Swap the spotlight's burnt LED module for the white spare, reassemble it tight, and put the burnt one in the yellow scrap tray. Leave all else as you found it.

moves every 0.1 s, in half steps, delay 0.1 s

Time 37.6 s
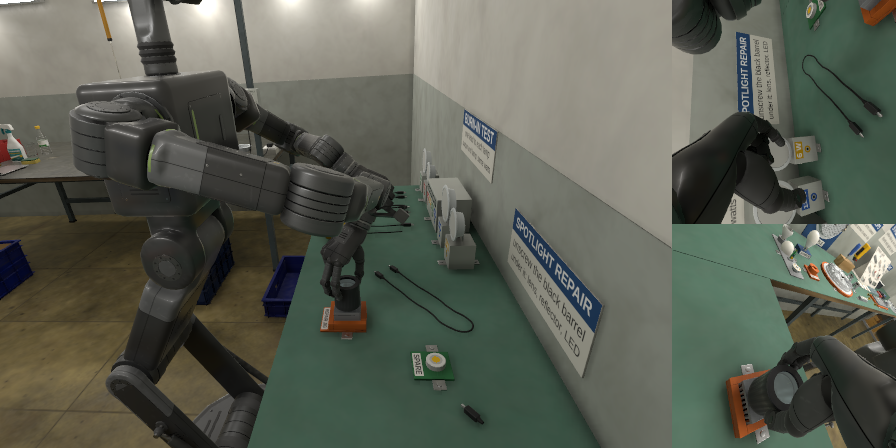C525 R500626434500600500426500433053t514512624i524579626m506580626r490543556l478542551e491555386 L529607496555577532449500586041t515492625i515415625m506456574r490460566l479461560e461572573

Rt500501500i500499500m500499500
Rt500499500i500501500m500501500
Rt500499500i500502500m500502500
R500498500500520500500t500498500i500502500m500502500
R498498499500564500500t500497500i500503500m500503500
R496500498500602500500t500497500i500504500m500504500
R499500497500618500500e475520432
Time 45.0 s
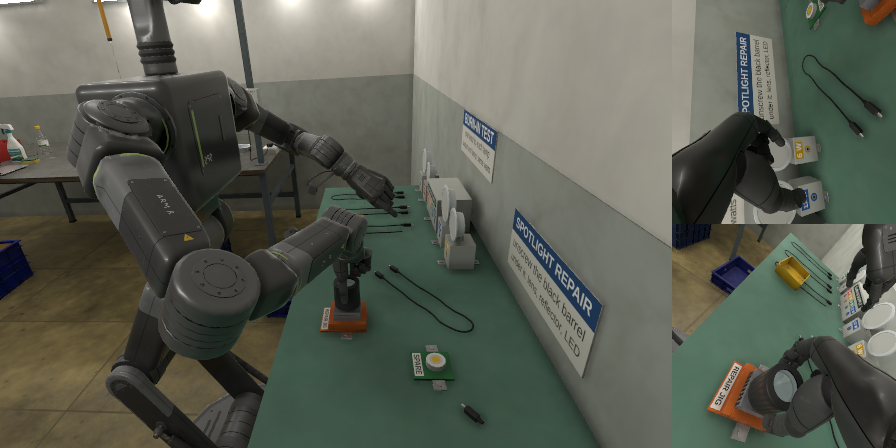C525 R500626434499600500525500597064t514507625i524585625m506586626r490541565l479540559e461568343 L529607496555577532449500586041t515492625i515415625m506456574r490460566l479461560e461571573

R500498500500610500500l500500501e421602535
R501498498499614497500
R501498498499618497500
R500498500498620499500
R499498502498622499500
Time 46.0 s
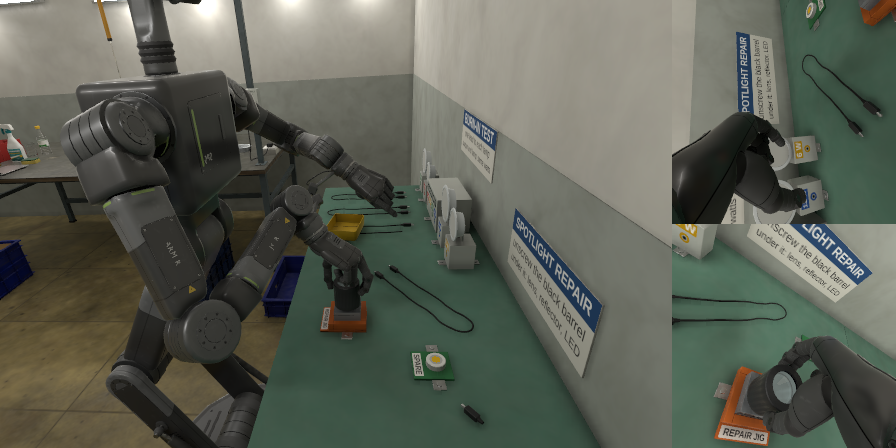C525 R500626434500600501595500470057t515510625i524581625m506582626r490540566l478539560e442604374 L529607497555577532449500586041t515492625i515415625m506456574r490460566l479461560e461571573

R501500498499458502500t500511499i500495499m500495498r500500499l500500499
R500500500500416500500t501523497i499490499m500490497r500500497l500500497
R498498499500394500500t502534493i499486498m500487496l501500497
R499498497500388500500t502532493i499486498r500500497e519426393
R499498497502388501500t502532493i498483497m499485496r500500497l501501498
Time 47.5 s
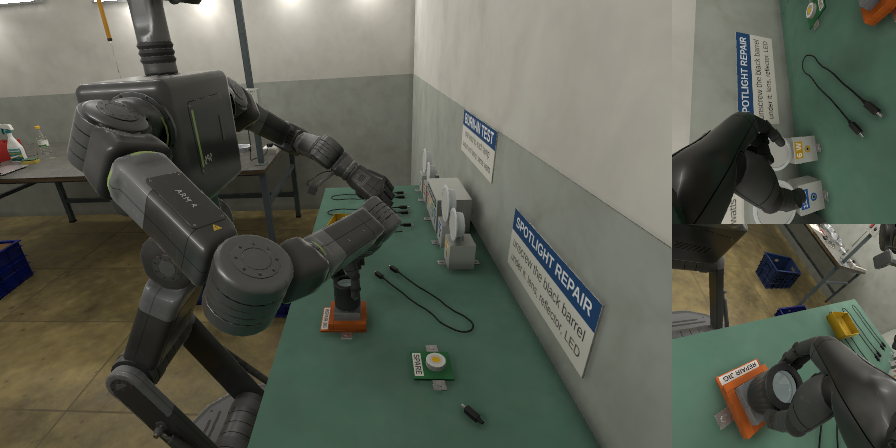C525 R500626434500600500446500584052t515513624i524580625m506580625r490541557l478541551e470568353 L529607496555577532449500586041t515492625i515415625m506456574r490460566l479461560e461571573

R499498497500388500500r500502499
R499498497499388502500t501519497
R499498497498390499500m500489498e548476585
R499498497498418499500t502519497
R499498497498460499500
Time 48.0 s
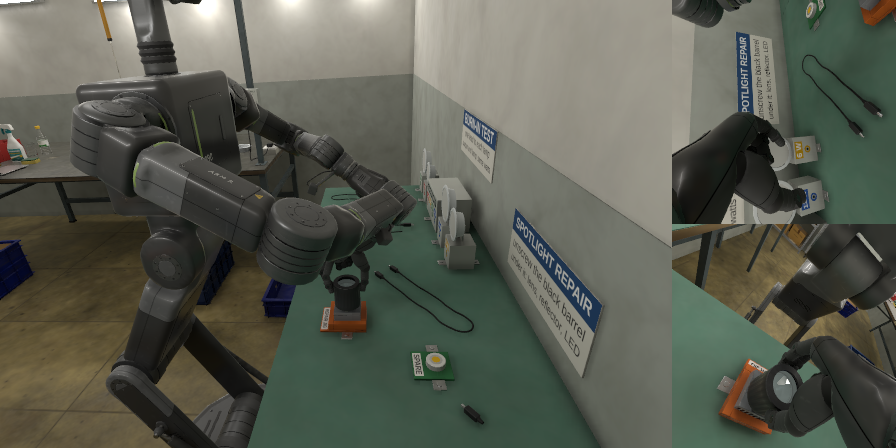C525 R500626434500600500400500505052t514513624i524580626m506580625r490543556l478542551e484564373 L529607496555577532449500586041t515492625i515415625m506456574r490460566l479461560e461571573

hold
hold
hold
R501492498
R501486498
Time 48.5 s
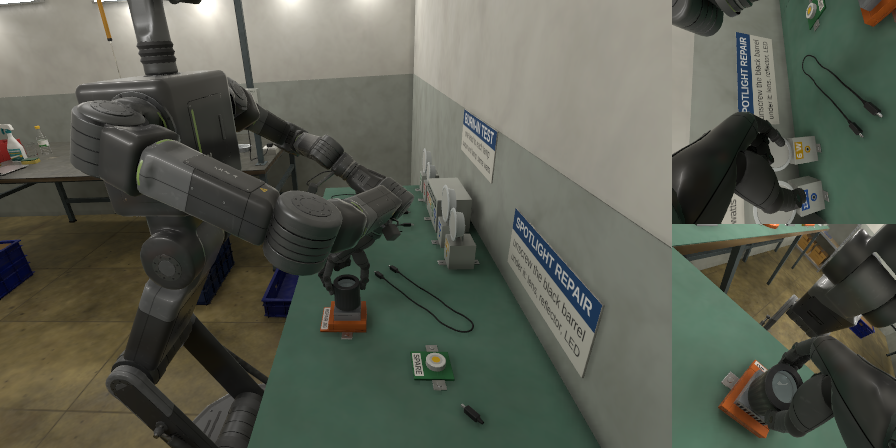C525 R500626434500600500400500496052t514513624i524580626m506579625r490543556l478542551e486563376 L529607496555577532449500586041t515492625i515415625m506456574r490460566l479461560e461571573

R499478497
R498474499
hold
R498490499
Rt503519497m500491498
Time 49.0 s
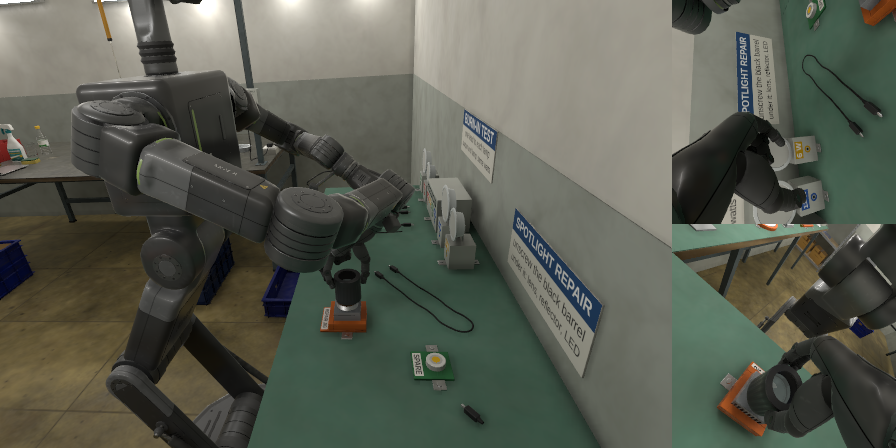C525 R501622434500600500400500496052t514512624i524579626m506579625r490543556l478542551e486561375 L530607496555577532449500586041t515492625i515415625m506456574r490460566l479461560e461571573

hold
hold
R496480498 L489500484500504500500
R497460497e511468494 L481502468500510500500
R498442495e516448489 L469506447500516500500
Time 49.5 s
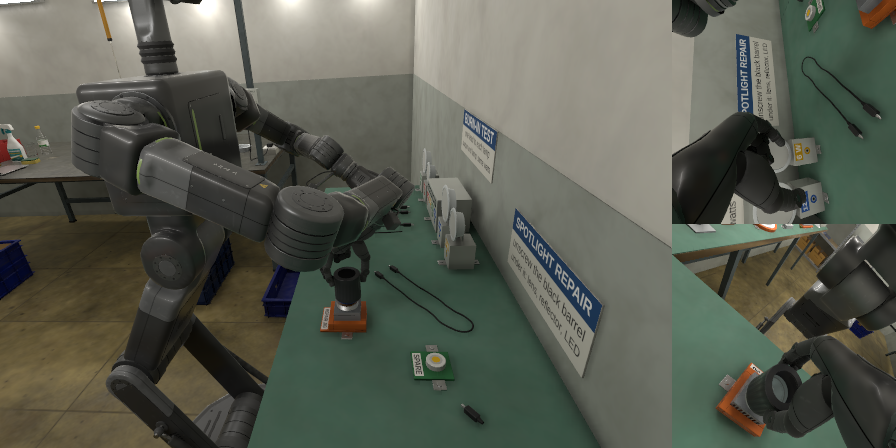C525 R501619434500600500400500496052t516512624i524579626m506579625r490543556l478542551e486561375 L529608495555578531451500587041t515492625i515415625m506456574r490460566l479461560e461572573

R497436488e509452480 L463510431501522498500
R492448464501508492500e491466450 L454512416501526498500
R487468435501516483500e473476418 L450514410500528500500
R483484414501522474500 L448514405500530500500
R482490407500524471500t500519497i498489498 L448516405500530500500
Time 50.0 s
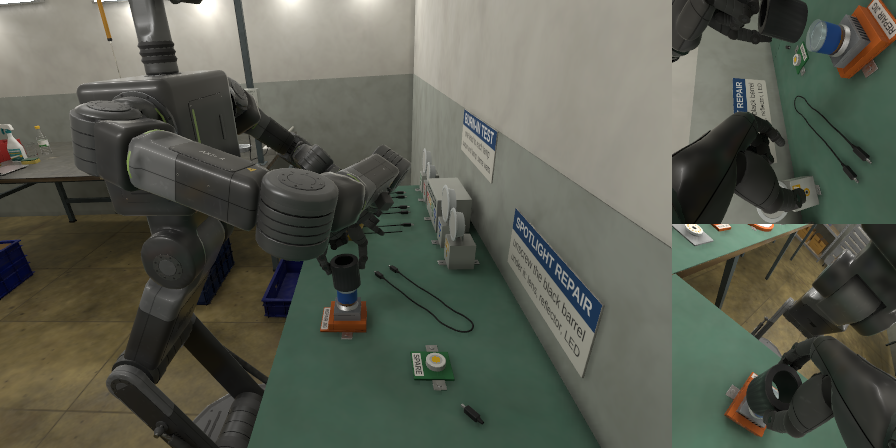C525 R499608425508600499400508503052t516512624i524579626m506579625r490543556l478542551e486551365 L519611476561577519470500595041t515492625i515415625m506456574r490460566l479461560e464579565

R482494407500526470500 L449516408500530500500
R484498408500526471500 L448516409500530500500e523528449
R483500409500526471500 L448516409500530500500
R483500409500526471500t501521497 L450516410500530500500
R483502409500528470500 L453514414500528500500
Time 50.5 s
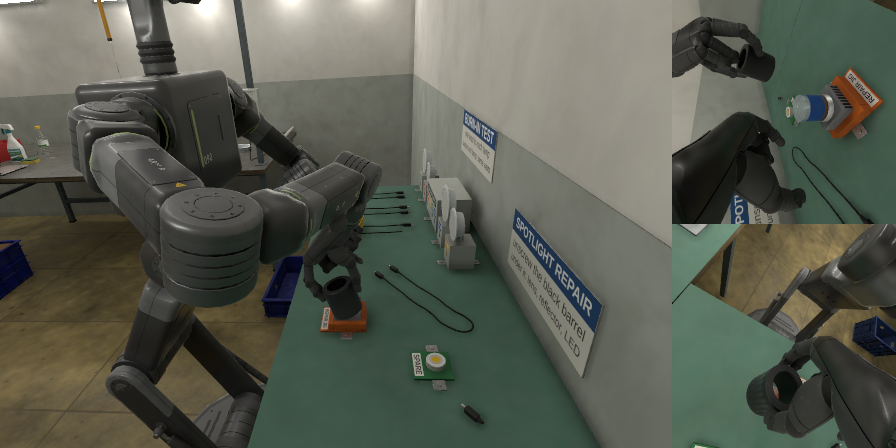C525 R497607404531595495408531522052t515512624i523579625m506579625r490543556l478542551e467547339 L507615454564577505493500600041t515492625i515415625m506456574r490460566l479461560e469588552

R483502409500526470500 L458512422500526500500
R482506411500526470500 L466510439497522501500
R484512417500526471500 L475508458497516501500
R489520436500522476500 L486502478
R493524457500516480500
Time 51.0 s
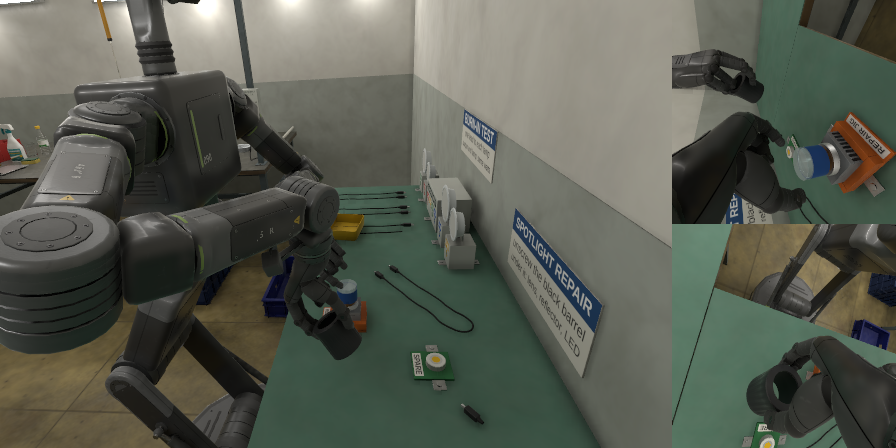C525 R493609380553584485427553542052t515512624i523579625m506579625r490543556l478542551e440543323 L497619436563577491514500599041t515492625i515415625m506456574r490460566l479461560e472593540

R495518481499508488500 L501498503500500500500
R498506495
hold
hold
hold
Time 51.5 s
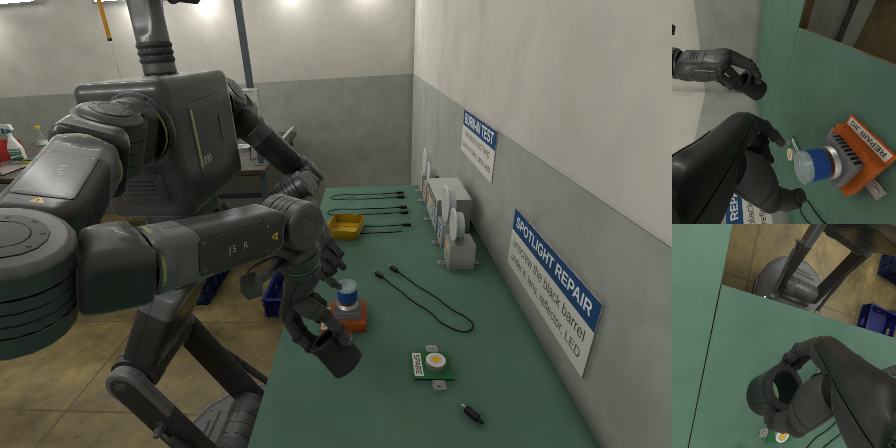C525 R492612374559578481435560547052t515512624i523579625m506579625r490543556l478542551e432543320 L497618434563577491515500599041t515492625i515415625m506456574r490460566l479461560e472594539

hold
hold
R502498505 L497498503
hold
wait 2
L504512502
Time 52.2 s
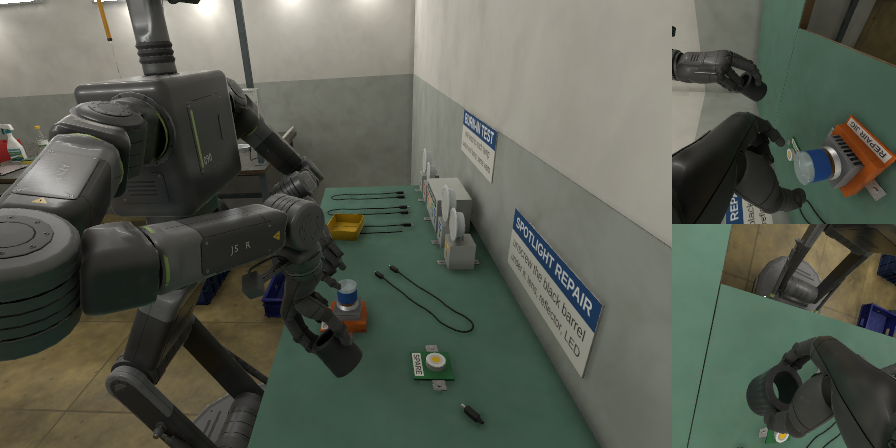C525 R493612375559579481435560547052t515512624i523579625m506579625r490543556l478542551e433543320 L496618434563577491515500599041t515492625i515415625m506456574r490460566l479461560e472594539

L508524501
L510536502
L513540501t500498500i500503500
L510534502t500496500i500505500
L508524501
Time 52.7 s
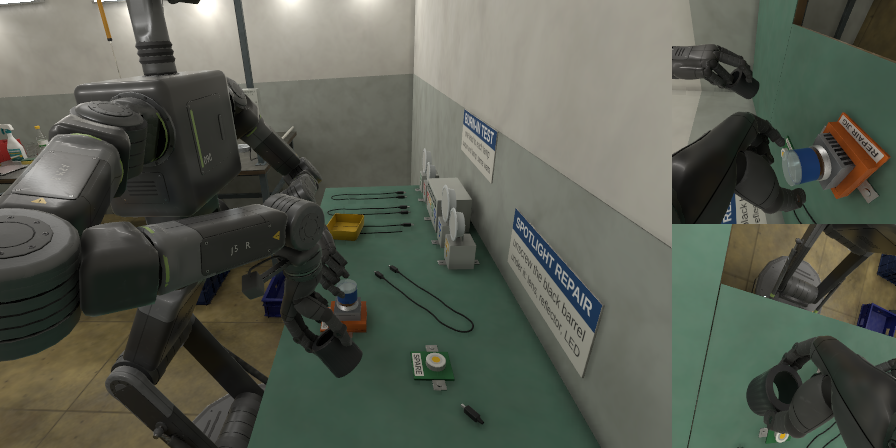C525 R493612375559579481435560547052t515512624i523579625m506579625r490543556l478542551e433543320 L498625434563577491515500599040t515491625i515416625m506456574r490460566l479461560e470594539

L504512502t500496500i500505500
Lt500497500i500505500
L499500502t500497500i500505500
Lt500497500i500505500
Lt500496500i500505500
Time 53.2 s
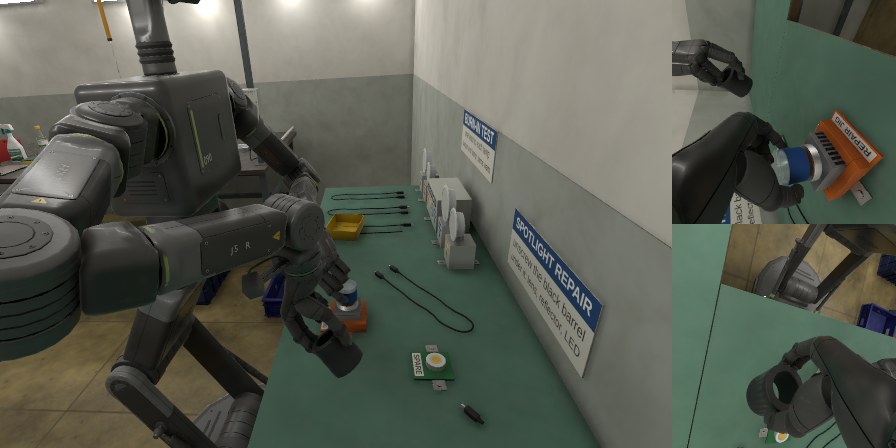C525 R493612375559579481435560547052t515512624i523579625m506579625r490543556l478542551e433543320 L499628434563577491515500599031t515486625i515423625m506456574r490460566l479461560e469595540

Lt500496500i500505500m500500501
Lt500495500i500501500
Lt500497499i500503499
Lt500493499i501508499m500500498r500500498l500500498
L499488502t500490498i501513497m500500497r500500497l500500497
L499470502t500489499m500500497
